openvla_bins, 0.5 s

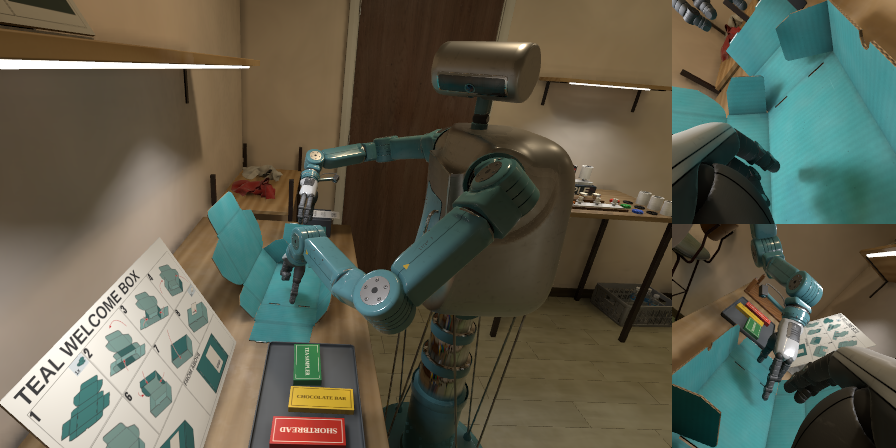R -95 -17 1258, -11 99 9, -11 8 -99, 96, tips 15 -12 123, 21 106 124, 4 106 125. L -133 177 1060, -26 91 32, 31 39 -87, 72, tips 15 12 123, 15 -106 124, 6 -44 75. Base. Camera 611, 7 -92 -38

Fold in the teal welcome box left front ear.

136 146 83 162 147 156 226 128 135 129 128 120 129 128 121 128 141 144 88 130 141 119 107 128 110 121 128 147 120 128 128 128 128 128 128
